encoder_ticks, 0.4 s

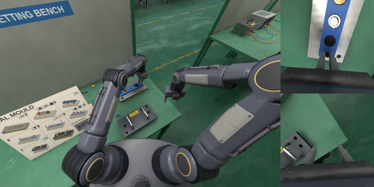R joints -7 22 -1 114 -26 49 24, 403 -201 151, 0 0 -100, 0 -100 0, 64. L joints -22 78 -10 37 -10 72 151, 645 -4 65, 0 0 -100, 78 62 0, 11. Torso joints 578. Base. Head 0 54. Camera 47 -1 731, 58 0 -81, 0 -100 0
1968,2296,2033,3347,1748,2610,2322,64,1803,2937,1938,2468,1934,2865,3769,11,578,0,0,2048,2047,2667

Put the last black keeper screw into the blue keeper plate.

1968,2296,2033,3347,1748,2609,2322,64,1802,2939,1938,2469,1935,2862,3770,0,578,0,0,2048,2045,2666
